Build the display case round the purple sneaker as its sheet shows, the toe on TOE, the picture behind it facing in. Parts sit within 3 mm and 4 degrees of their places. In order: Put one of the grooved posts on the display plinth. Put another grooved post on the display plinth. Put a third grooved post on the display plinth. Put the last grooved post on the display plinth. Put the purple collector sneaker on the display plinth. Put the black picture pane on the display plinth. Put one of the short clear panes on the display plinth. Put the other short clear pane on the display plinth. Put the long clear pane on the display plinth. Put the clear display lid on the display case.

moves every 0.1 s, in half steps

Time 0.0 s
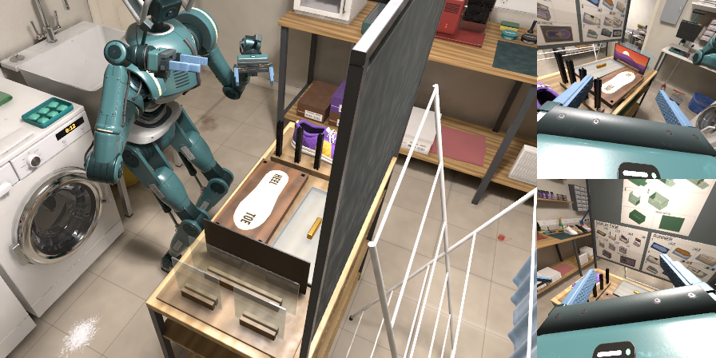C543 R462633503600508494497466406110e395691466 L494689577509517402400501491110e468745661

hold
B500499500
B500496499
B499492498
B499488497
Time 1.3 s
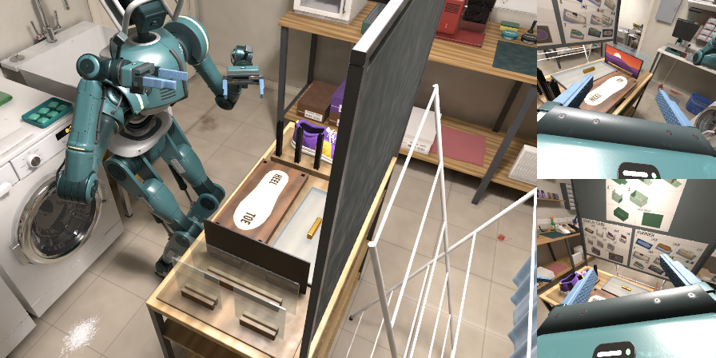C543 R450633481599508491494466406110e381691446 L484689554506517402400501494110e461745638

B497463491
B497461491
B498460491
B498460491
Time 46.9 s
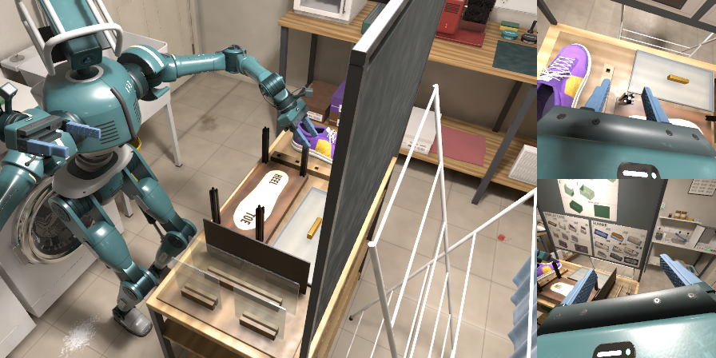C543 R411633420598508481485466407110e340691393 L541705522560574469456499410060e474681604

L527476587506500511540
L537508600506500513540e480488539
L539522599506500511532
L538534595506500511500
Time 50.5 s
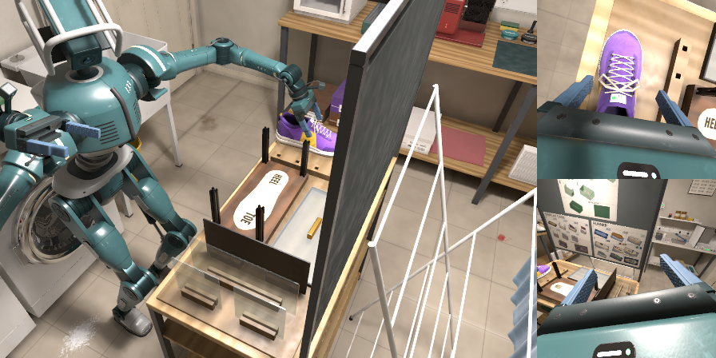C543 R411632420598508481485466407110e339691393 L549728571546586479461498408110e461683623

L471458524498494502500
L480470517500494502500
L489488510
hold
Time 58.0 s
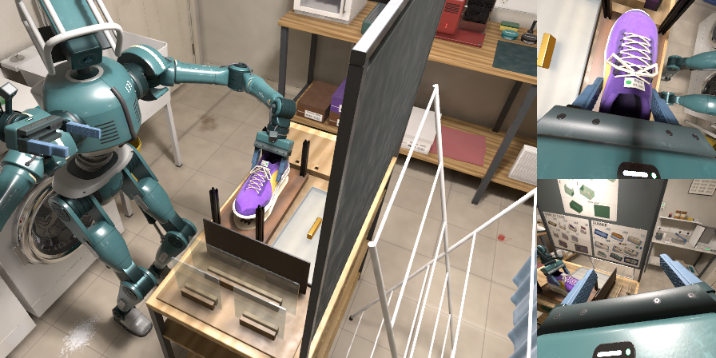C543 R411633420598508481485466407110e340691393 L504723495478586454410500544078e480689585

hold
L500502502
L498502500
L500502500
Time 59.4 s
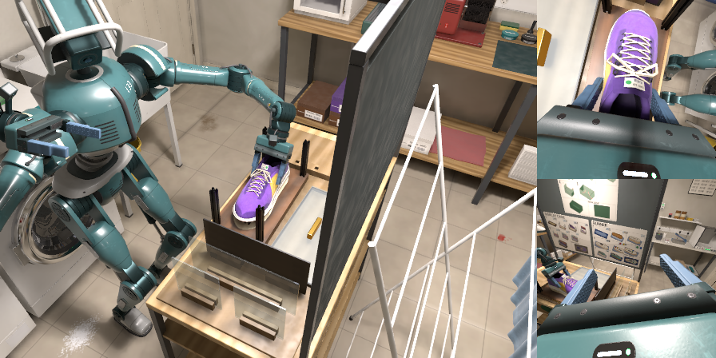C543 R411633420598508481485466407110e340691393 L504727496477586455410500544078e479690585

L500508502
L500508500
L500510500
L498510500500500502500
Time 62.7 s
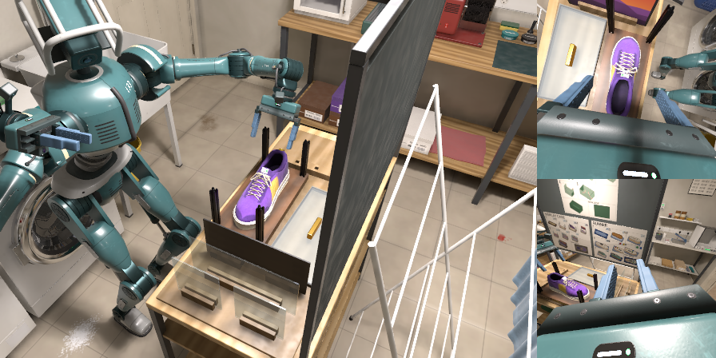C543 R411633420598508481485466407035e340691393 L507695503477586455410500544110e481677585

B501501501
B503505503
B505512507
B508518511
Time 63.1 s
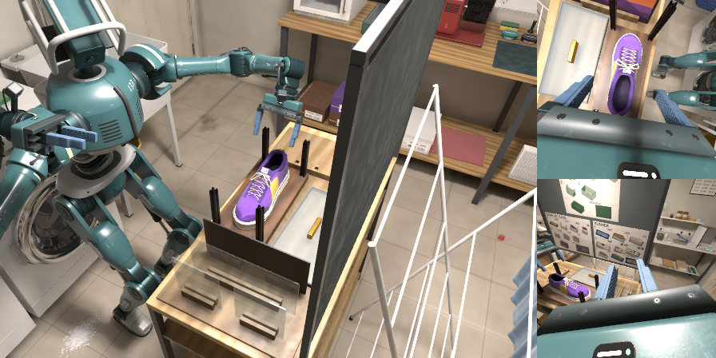C543 R414633422598508482486466407035e343691394 L509695505478586455410500544110e482677588

B511524514
B514528516
B515532519
B516535521
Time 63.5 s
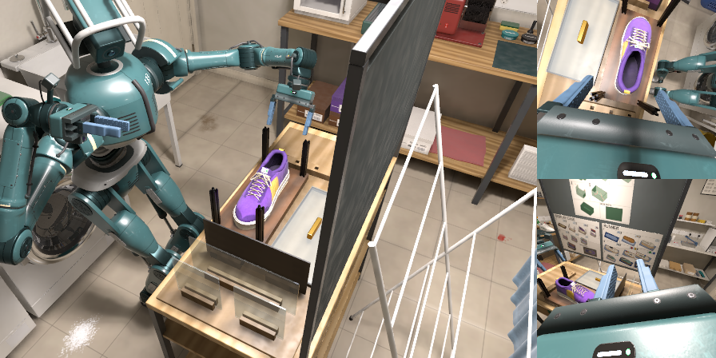C543 R431633434599508487491466407035e358691401 L521695522480586453408500539110e489677601

B517537522
B518537522
B517536522
B516535521
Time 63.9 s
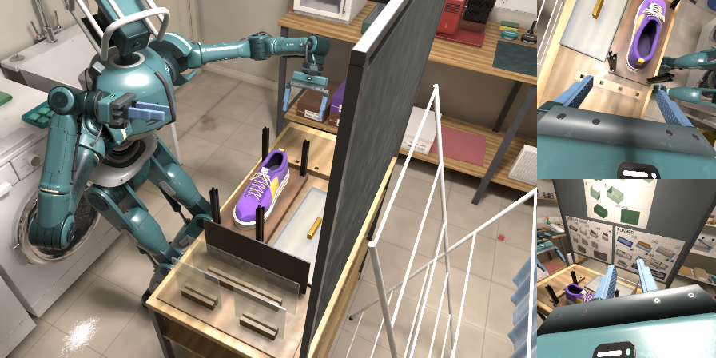C543 R448633447599508493496466406035e380691411 L533695540483586452406500533110e497677619

B515533519
B514529517
B512524515
B509519512
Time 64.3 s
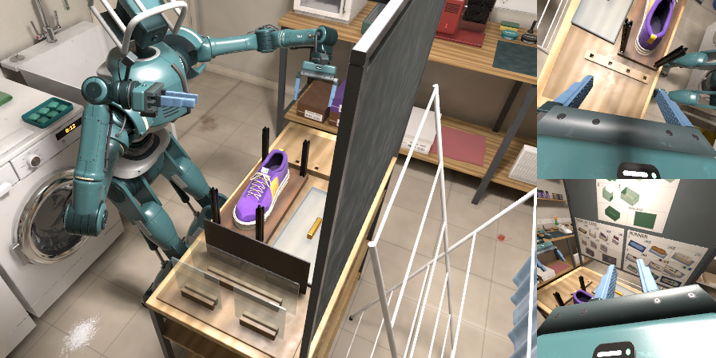C543 R463633461600508498501466406035e396691421 L544695559485586451404500528110e502677634

B507514508
B504508504
hold
hold
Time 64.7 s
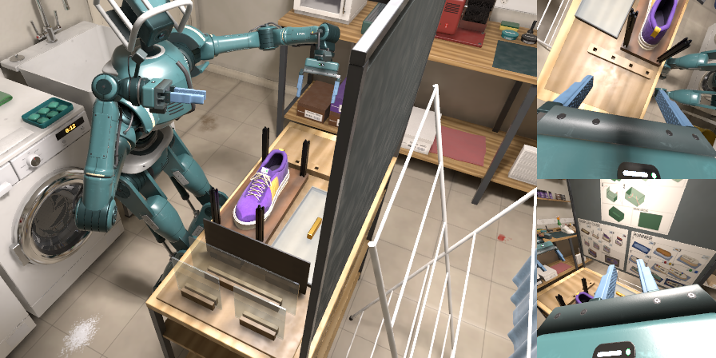C543 R467633464600508499502466406035e401691424 L546695563486586451404500527110e504677639

hold
hold
hold
hold
R502502500
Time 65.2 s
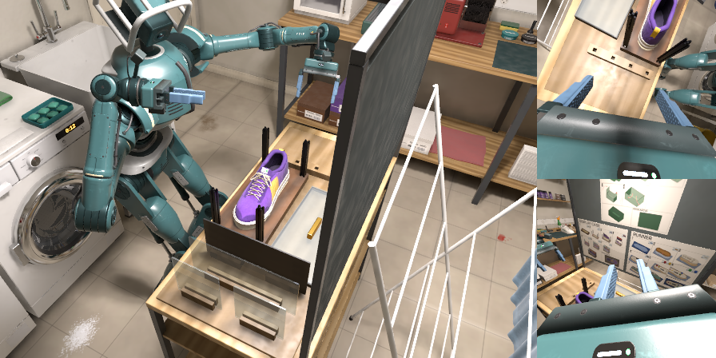C543 R466633464600508499502466406035e401691424 L545695563486586451404500527110e504677639

R508504499503500504500
R514506500505500505500e500494498
R518508499505500507500e506494497
R524512498506500511500e510490497
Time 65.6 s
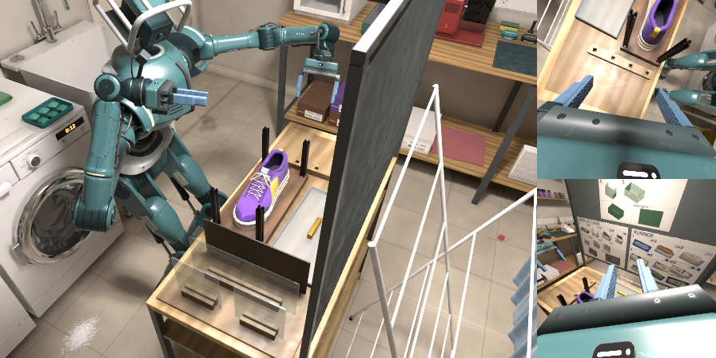C543 R469634464599511500503468405035e401690424 L545695563486586451404500527110e504677639

R530516496508500513500e504488497
R534520495510502515500e501488496
R535526493511502517500e506484499
R539528490511504519500e506482497
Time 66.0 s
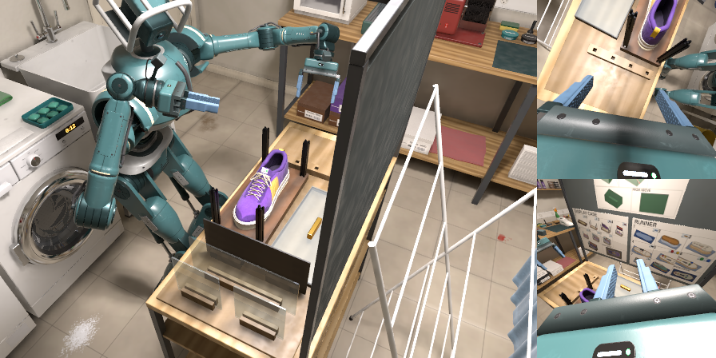C543 R476638463598522500506475403035e402687423 L545695563486586451404500527110e504677639

R543534488513506520500
R542540486513508520500
R542544482513508522500e502486498
R543550477513510522500e500480500
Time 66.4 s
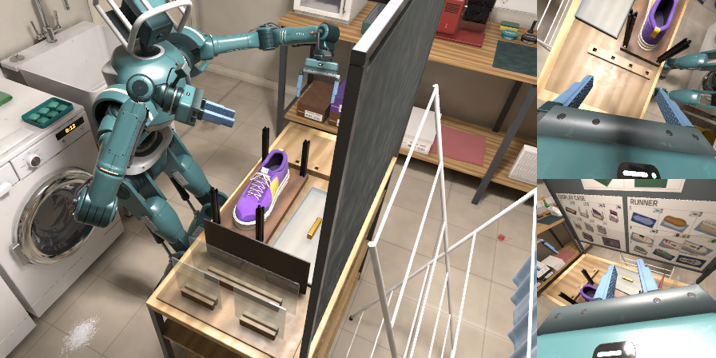C543 R485646460593537498504485401035e404683423 L546695563486586451404500527110e504677639

R541554474511514523500e496478499
R538558470512516525500e500480498
R533560465512518525500e498478498
R528564459511520523500e496486499
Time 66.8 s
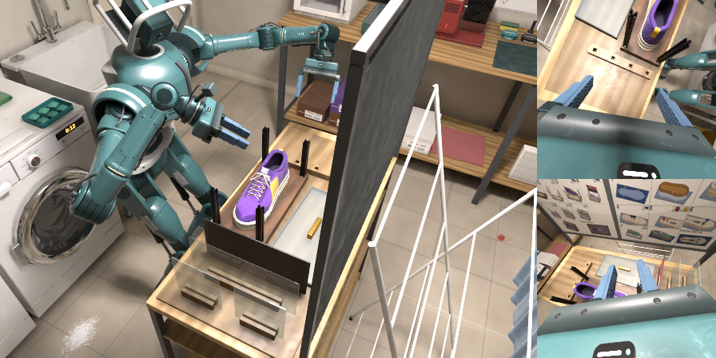C543 R493658453584553492494494400035e403679423 L546695563486586451404500527110e504677639

R522566456511520523500e494484499
R518566455509520523500e494484499
R511564454509522521500e492486499 Le502498500
R507564454507522519500e492488499 Le502500500
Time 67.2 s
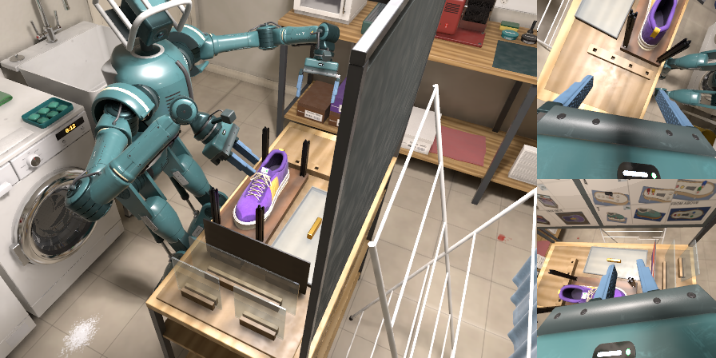C543 R497672444573566485480499402035e402676422 L546695563486586451404500527110e504676639

R503562455507522517500e492490499 Le502502500
R500556458506520515500e494492501 Le502500500
R496552460504518516500e494494501 Le502500500
R494546462504516514500e494494501 Le502500500
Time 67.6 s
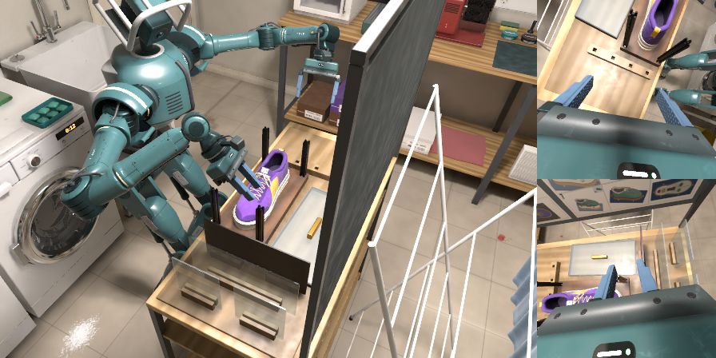C543 R497684435562575478466500406035e400674422 L546695563486586451404500527110e504676639

R493540467504514512500e494496501
R492532473503512508500e494496501 Le502500500
R493526479501510506500e496498503
R494518487501508504500e498500500
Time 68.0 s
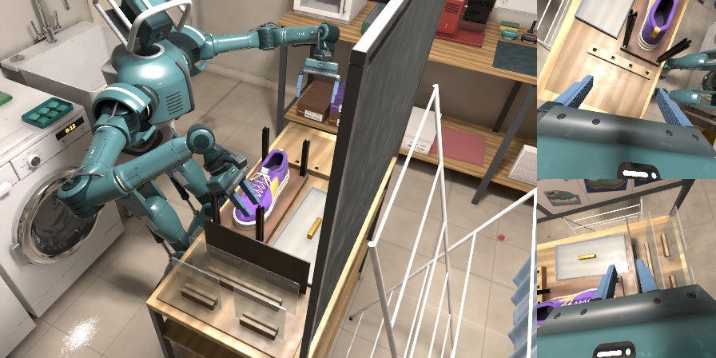C543 R496691429555580474457500410035e399674422 L545695563486586451404500527110e504677639

R497510492501504504500e498500500
hold
hold
hold
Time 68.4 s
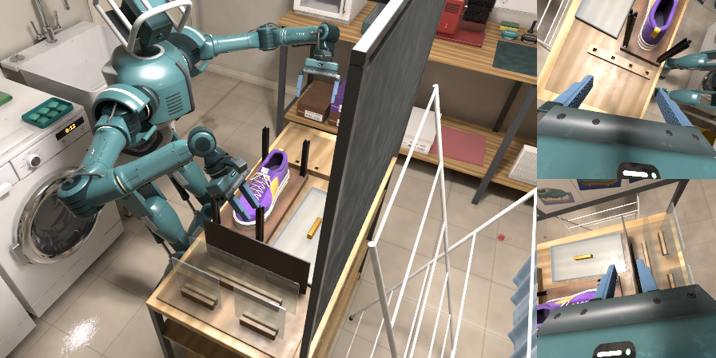C543 R495692428553581474456500410035e399674422 L545695563486586451404500527110e504677639

R502518500
R504538497
R505558493
R505570493
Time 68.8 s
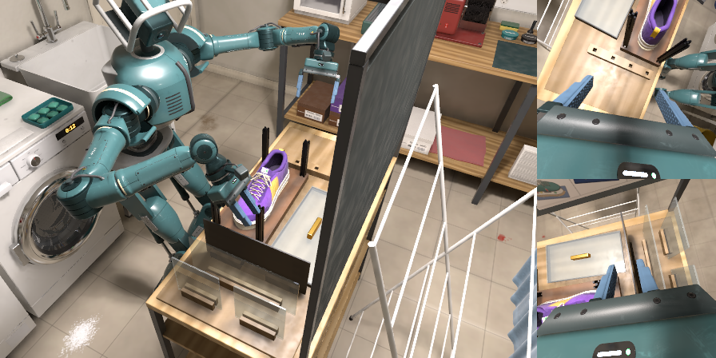C543 R496699427553581473456500410035e398675422 L546695563486586451404500527110e504677639

R505578493500502500500
R505578495
R507576495
R505572495502500500500
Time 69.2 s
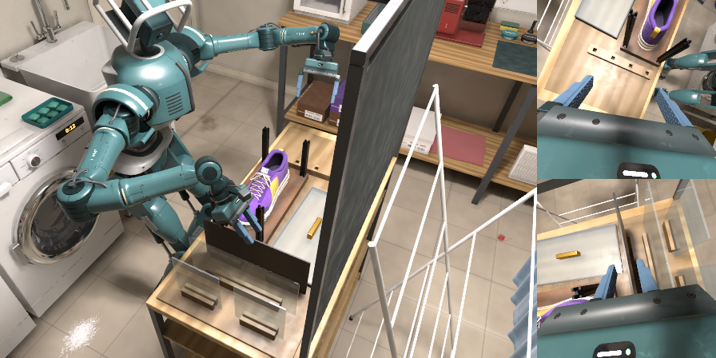C543 R498715426552581473455499411035e397678423 L546695563486586451404500527110e504677639

R503558495
R502540498
R502522498
hold
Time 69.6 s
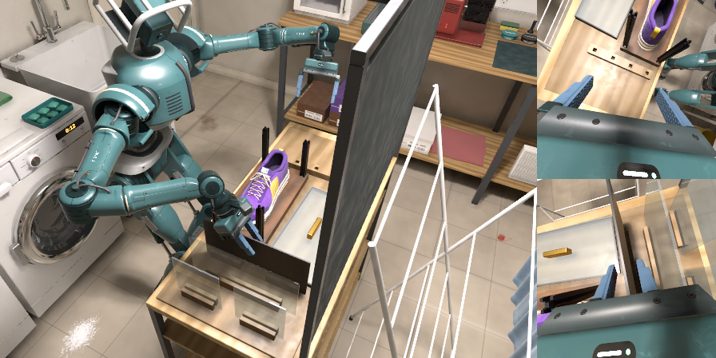C543 R498725425552581473455500411035e397679423 L546695563486586451404500527110e504677639

R500502500
hold
hold
R500500500500500500465
hold
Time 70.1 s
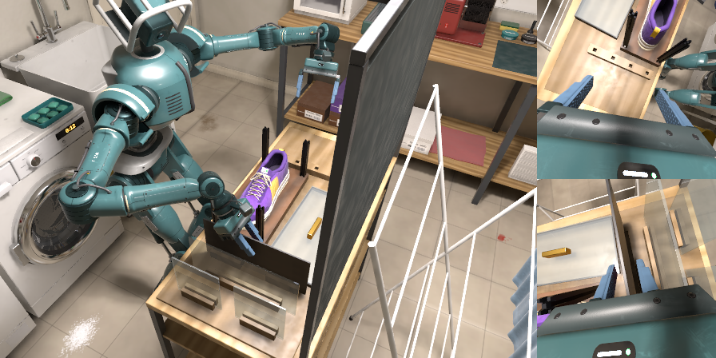C543 R498725425552581473455500411032e397679423 L546695563486586451404500527110e504677639

hold
hold
hold
hold
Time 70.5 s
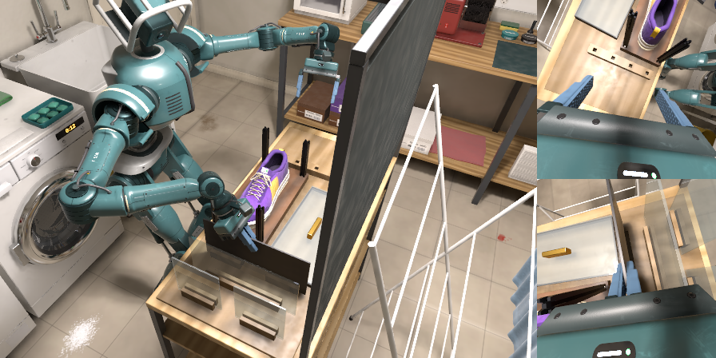C543 R498725425552581473455500411004e397679423 L546695563486586451404500527110e504677639

hold
hold
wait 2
R500480500
R500456498
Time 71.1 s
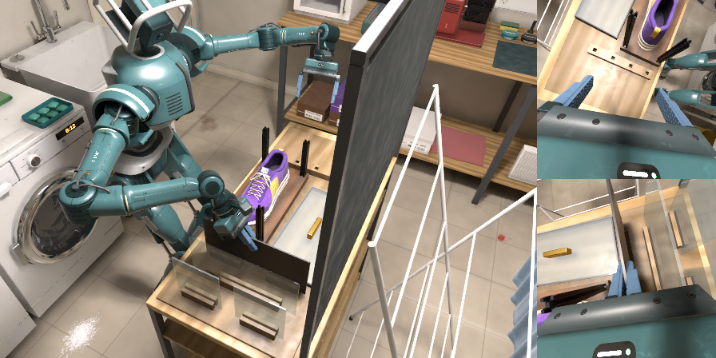C543 R498723425552581473455500411004e397679423 L546695563486586451404500527110e504677639

R502428500
R500414500
R502406502498492500500
R502406502498482500500
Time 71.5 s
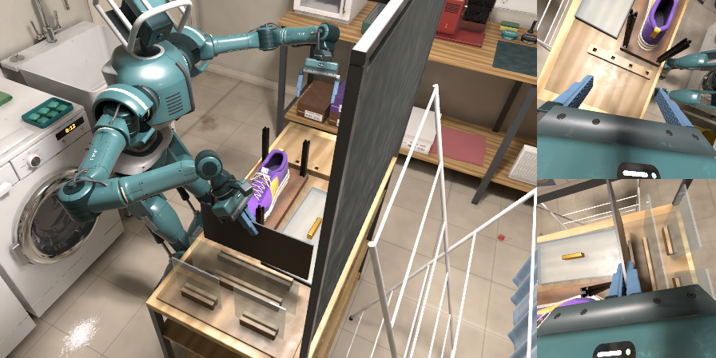C543 R498705425553581475458500409004e398677422 L546695563486586451404500527110e504677639

R503410504500474500500
R503414506500468498500e500482502
R503418506500462498500e506482501
R503418506500462500500e510484501
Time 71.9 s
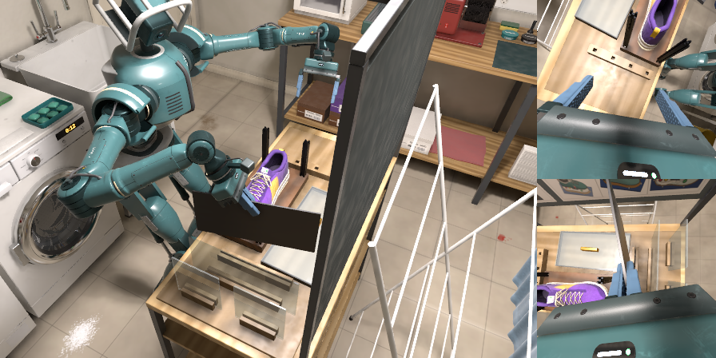C543 R499688426558581490482500402004e399673422 L545695563486586451404500527110e504677639

R503422510500462500500
R504424514500462500500
R507434521500462500500
R510444529500464500500
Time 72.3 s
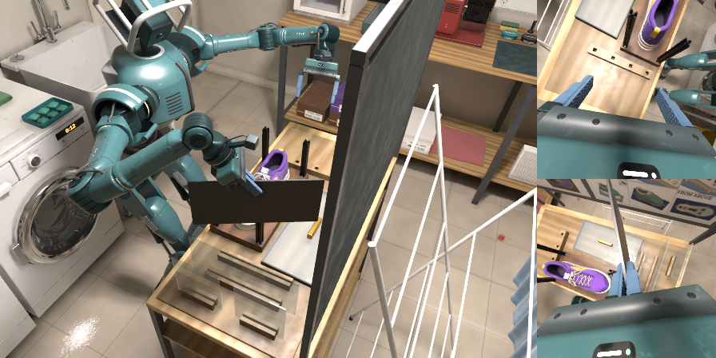C543 R500673430558581506510500400004e405670423 L545695563486586451404500527110e504677639

R514456540500464498500
R517466550500464498500
R523480561500462500500
R527488571500462500500
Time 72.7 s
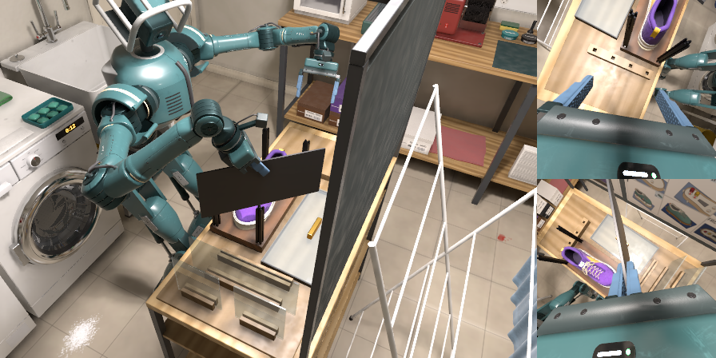C543 R504667441555581521536500407004e413668424 L545695563486586451404500527110e504677639

R529494577500462500500
R530498578500464500500
R528500581500462500500e551492515
R528500581500462500500e549490517
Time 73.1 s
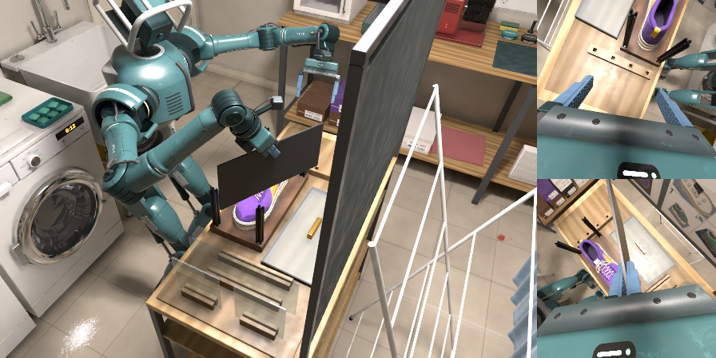C543 R510666458547581535560500420004e424667426 L546695563486586451404500527110e504677639

R528498579500462500500
R528500577502464500500
R525500573502464500500
R522502567500464500500
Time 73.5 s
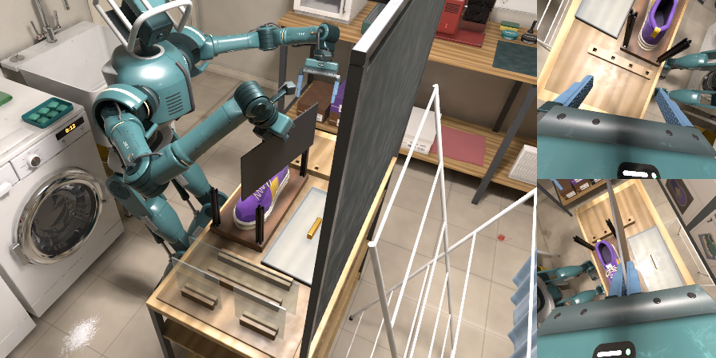C543 R515666474535581547579500439004e435665431 L546695563486586451404500527110e504677639

R519502558500464500500
R515504548500470498500
R514508540500482498500
R513512532
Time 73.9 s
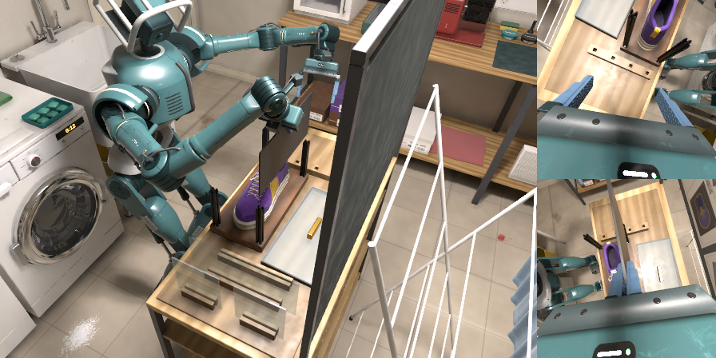C543 R519668483527581552589499455004e444665436 L546695563486586451404500527110e504677639

R507512519
R503510506
R500508500
R500506498
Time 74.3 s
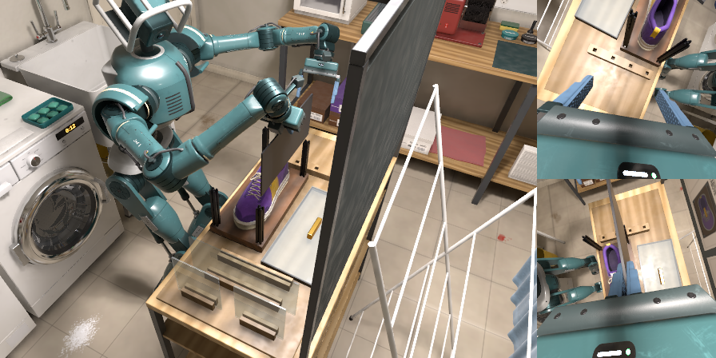C543 R520670485527581552589499454004e445666437 L546695563486586451404500527110e504677639

R498504500
R498502500
R500502500
R500504498
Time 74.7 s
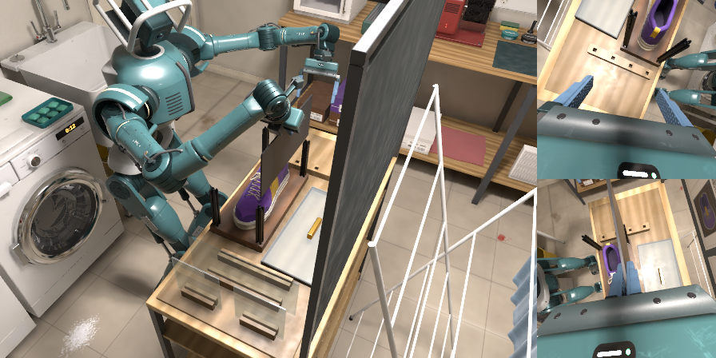C543 R520671485527581552589499454004e445667437 L546695563486586451404500527110e504677639

hold
hold
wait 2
R500502502502498500500
R500508502
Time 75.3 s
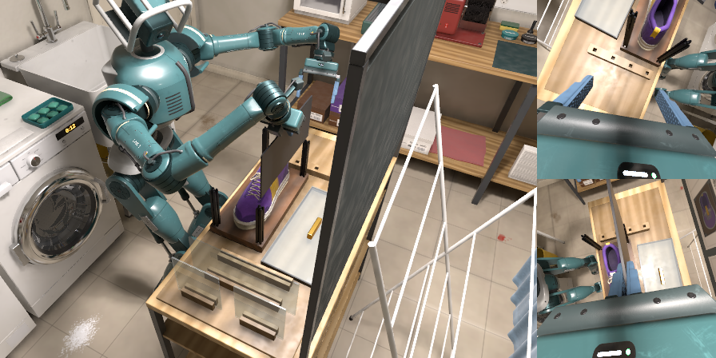C543 R520672485527581552589499455004e444667436 L546695563486586451404500527110e504677639

R500512502
R498510500500498500500
R498510500
R498510500
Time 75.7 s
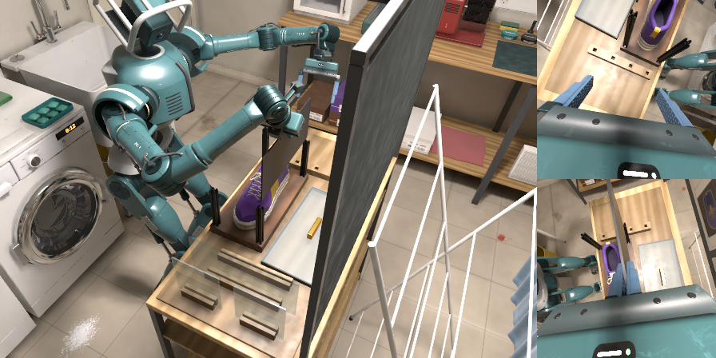C543 R519674485526581553590500456004e444669436 L546695563486586451404500527110e504677639

R500512500
R500510500
R500510500
R500510500
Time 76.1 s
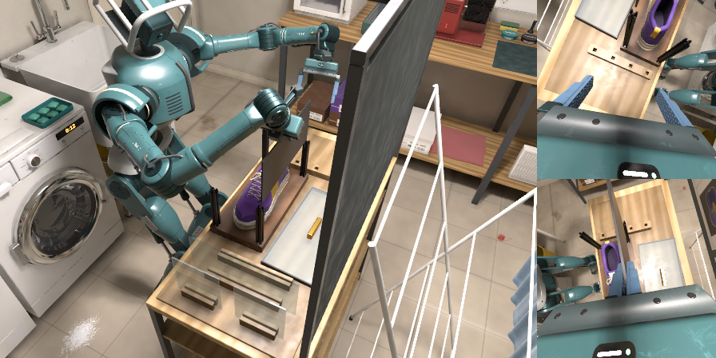C543 R520677485526581553590500456004e444670436 L546695563486586451404500527110e504677639

R500512500
R500512500
R500510498
R498510498
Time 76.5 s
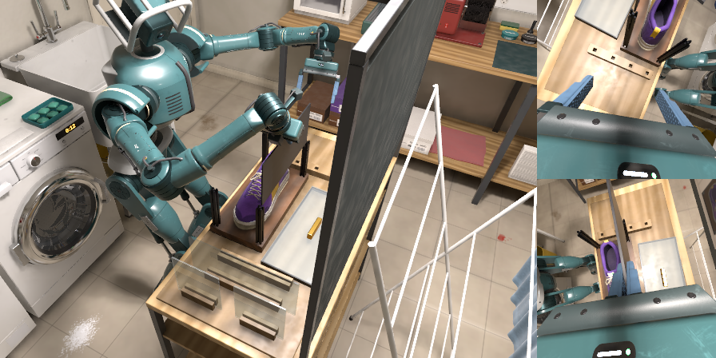C543 R520679485526581553590499456004e443671435 L546695563486586451404500527110e504677639

R498510500
R500512500
R500508500
R500504500
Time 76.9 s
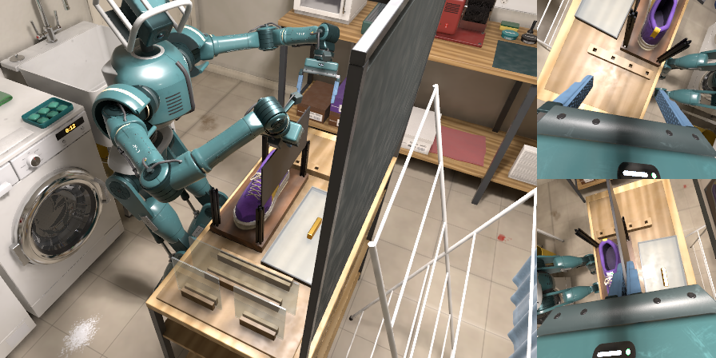C543 R520682485526581553590500456004e442673435 L546695563486586451404500527110e504677639

hold
hold
R500520500502500500500
R498544500
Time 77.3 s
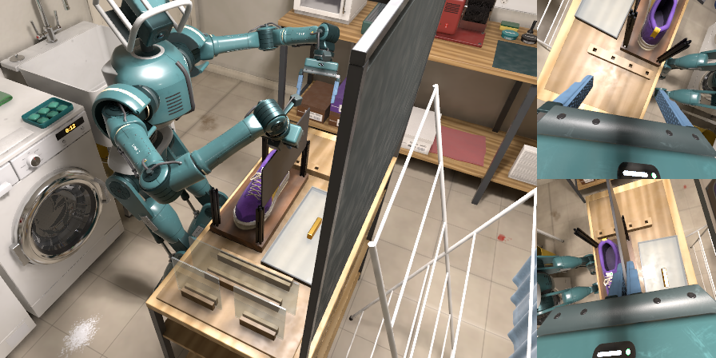C543 R520685485527580553590500456004e442673434 L546695563486586451404500527110e504677639

R498564500
R500570500
R500576500
R498578500e483528492
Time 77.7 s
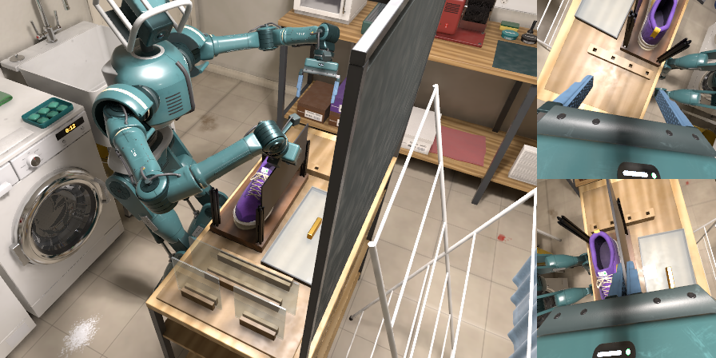C543 R520700485527580553590500455004e439680433 L546695563486586451404500527110e504677639

R498576500e485526494
R498570500e487524496
R498554500
R498536500
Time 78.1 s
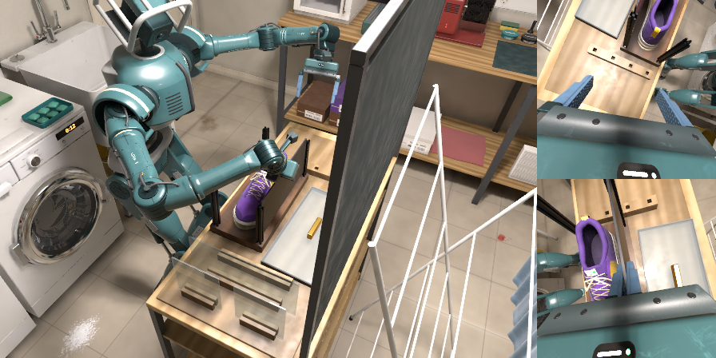C543 R520714485527580553589499455004e436685432 L546695563486586451404500527110e504677639

R498524500
R500518500
R500510500
hold
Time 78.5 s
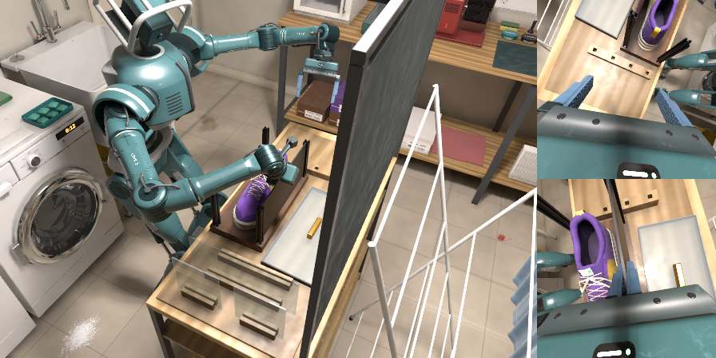C543 R520717485527581553589499455004e436687432 L546695563486586451404500527110e504677639

hold
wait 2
R498500500500500500514
hold
hold
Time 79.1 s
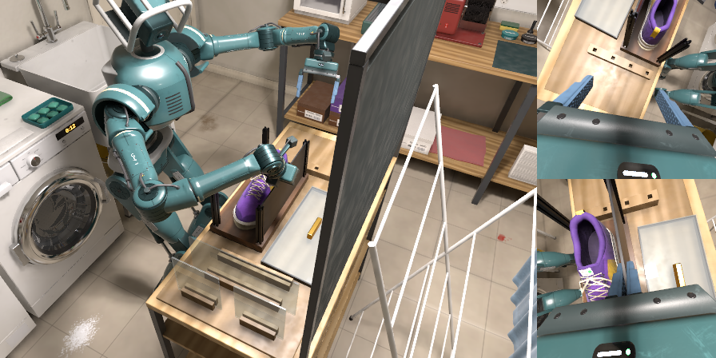C543 R520717485527581552589499455004e435687432 L546695563486586451404500527110e504677639

R500500500
hold
hold
hold
hold
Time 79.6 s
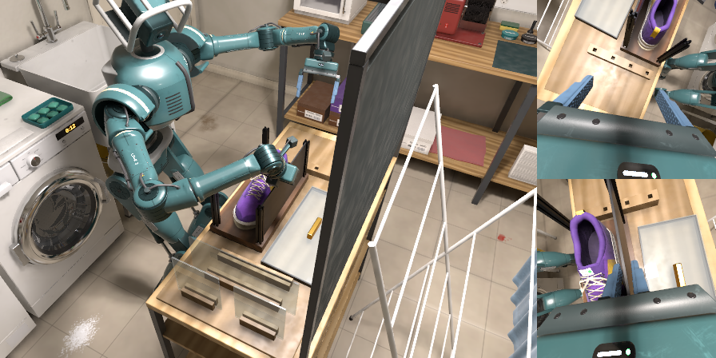C543 R520717485527581552589499455018e436687432 L546695563486586451404500527110e504677639

R497478496500500500518
R495454493
R487432478500502500500
R477428465500508500500
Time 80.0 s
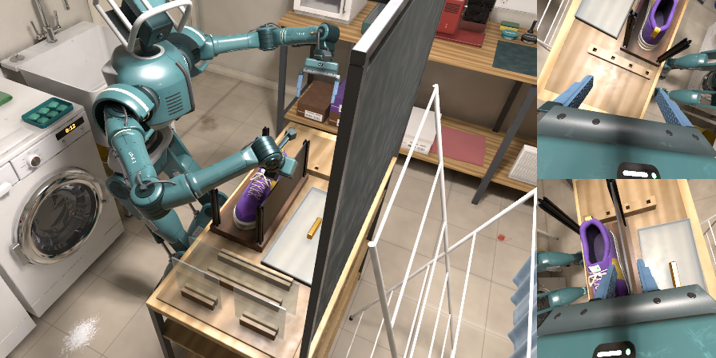C543 R518707482528581552589499454036e435684431 L546695563486586451404500527110e504677639

R471442454500520500500
R466464450500532500500
R462484445500538502500
R458492437500540502500
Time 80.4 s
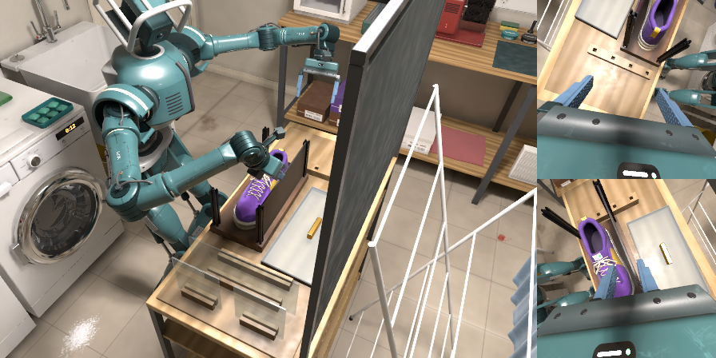C543 R510700471538581545576500435036e424680426 L546695563486586451404500527110e504677639

R454498434500538502500
R454500432500538500500
R452502432500538500500
R452500432500540500500
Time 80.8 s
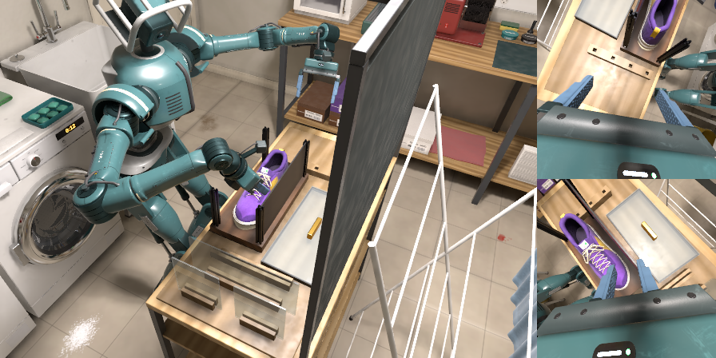C543 R500700457549581532555500416036e406678423 L546695563486586451404500527110e504677639

R452500432498540502500
R452500432498538502500
R451500430500538500500
R451500430500538500500
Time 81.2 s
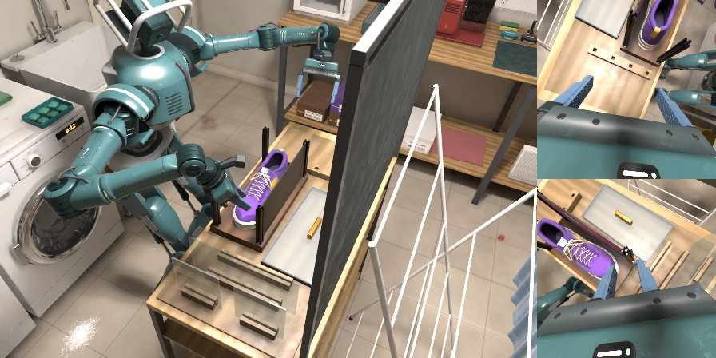C543 R490700442556581517529500404036e390676423 L546695563486586451404500527110e504677639

R451500430500538502500
R452500432500540502500
R449500431498540500500
R447500431498538500500e444492518
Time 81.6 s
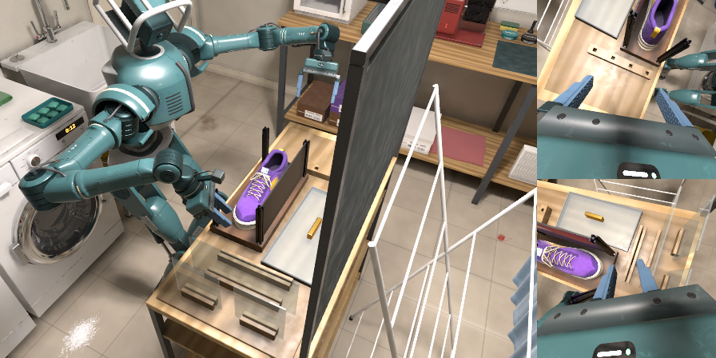C543 R479700428558581500501500400036e376673426 L546695563486586451404500527110e504677639

R447500431500538500500
R449500431500540500500
R450504433500540502500
R452508436500538502500
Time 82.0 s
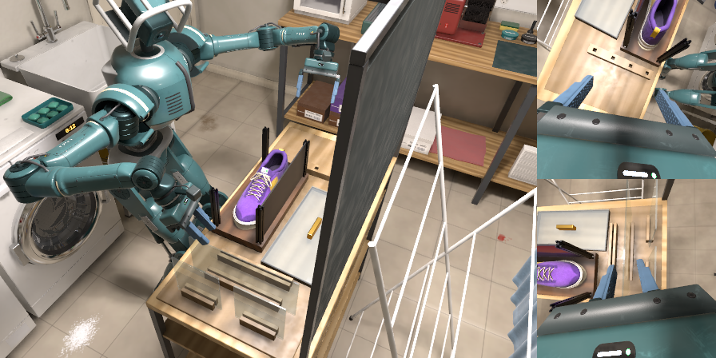C543 R468700414556582485473501404036e366671431 L545695563486586451404500527110e504677639

R459516443498536502500
R469526452498534500500
R482544462500522500500
R491562469
